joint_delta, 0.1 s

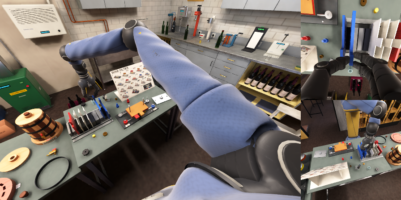R joints 102 6 -117 63 -72 22 49, 948 24 201, 0 0 -100, -15 99 0, 4, tips 0 -12 175, 15 14 177, -15 14 177. Torso joints 795. Base. Camera 133 -44 777, 64 -36 -67, -49 -87 0

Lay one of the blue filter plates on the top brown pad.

R533496491503489532500496t500527485i500478490m500478490 B500500500
